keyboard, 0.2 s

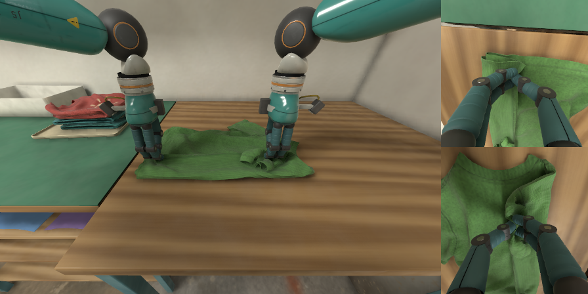R 129 226 296, 0 100 -5, 1 -5 -100, 0, tips 0 -5 146, 12 5 147, -12 5 147. L -162 228 293, 0 100 -6, -1 6 100, 0, tips 0 3 146, 12 -3 146, -12 -7 147. Base. Head 0 36. Camera 259, 0 58 81, 100 0 0

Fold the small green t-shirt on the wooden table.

R> w1 L> w1
